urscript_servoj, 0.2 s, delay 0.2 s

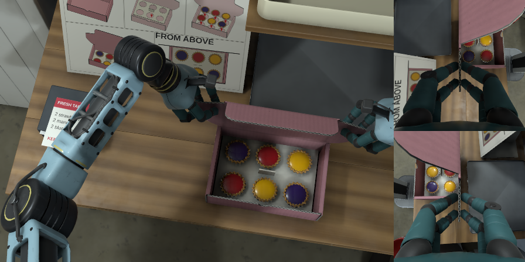R joints 57 25 -46 57 79 -84 15, 598 -145 180, 1 51 -86, 100 4 4, 2, tips 18 -8 131, 19 10 131, -19 8 132, -19 -9 131. L joints 50 29 -41 68 75 -83 23, 583 150 180, 6 -51 -86, -100 -5 -4, 0, tips 19 9 131, 19 -8 132, -19 -7 132, -19 10 131. Torso joints 821. Base. Camera 168 51 1255, 32 9 -94, 23 -97 -2
servoj([0.9963, 0.4396, -0.8101, 0.9940, 1.3836, -1.4578, 0.2571]) # right
rq_move(251) # right
set_thumb([0.018, -0.008, 0.131]) # right
set_index([0.019, 0.010, 0.131]) # right
set_middle([-0.019, 0.008, 0.132]) # right
set_ring([-0.019, -0.009, 0.131]) # right
servoj([0.8806, 0.5030, -0.7210, 1.1894, 1.3158, -1.4519, 0.4081]) # left
rq_move(254) # left
set_thumb([0.019, 0.009, 0.131]) # left
set_index([0.019, -0.008, 0.132]) # left
set_middle([-0.019, -0.007, 0.132]) # left
set_ring([-0.019, 0.010, 0.131]) # left
set_torso([0.821])
set_base([0.000, 0.000, 0.0000])

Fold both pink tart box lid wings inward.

servoj([0.8639, 0.5555, -0.7781, 1.2828, 1.3130, -1.3344, 0.6228]) # right
rq_move(255) # right
set_thumb([0.018, 0.000, 0.127]) # right
set_index([0.019, -0.002, 0.126]) # right
set_middle([-0.019, -0.008, 0.125]) # right
set_ring([-0.019, 0.003, 0.126]) # right
servoj([0.7674, 0.5994, -0.7139, 1.4338, 1.2386, -1.3278, 0.7679]) # left
rq_move(255) # left
set_thumb([0.019, -0.005, 0.124]) # left
set_index([0.019, 0.013, 0.119]) # left
set_middle([-0.019, 0.015, 0.119]) # left
set_ring([-0.019, -0.010, 0.120]) # left
set_base([0.000, 0.000, -0.0003])
